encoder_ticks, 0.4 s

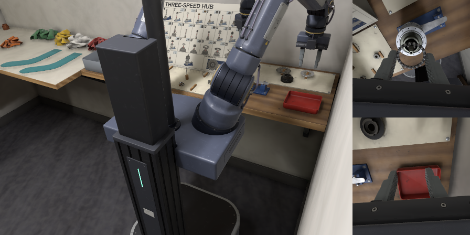R joints -4 26 -26 89 -9 60 -15, 473 -369 978, 0 0 -100, 0 -100 0, 46. L joints -31 50 27 72 -33 81 33, 426 -124 1045, 0 0 -100, -50 -87 0, 48. Torso joints 518. Base. Camera -661 -476 1501, 67 46 -58, 51 -86 -9
2002,2347,1750,3065,1946,2732,1875,46,1700,2618,2360,2866,1669,2969,2423,48,518,0,0,2048

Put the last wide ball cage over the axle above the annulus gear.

2002,2347,1750,3065,1946,2732,1875,46,1709,2628,2351,2908,1661,2920,2435,39,518,0,0,2048
